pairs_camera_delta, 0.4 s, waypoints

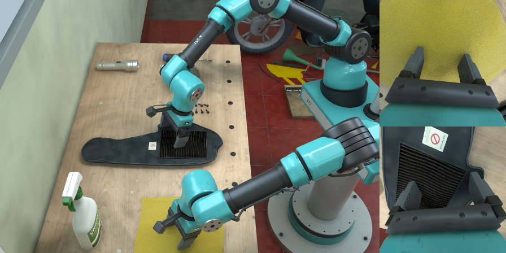R -58 23 1342, -28 75 60, -49 -65 58, 94. L -33 301 1122, -31 75 59, -48 -66 58, 68. Camera 1939, 0 -66 -75

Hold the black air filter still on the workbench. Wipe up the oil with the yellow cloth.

R: position x=-1 y=+3 z=+3 rotation rx=+0.3 ry=-0.1 rz=+0.2 | L: position x=+0 y=+1 z=+2 grip=-10
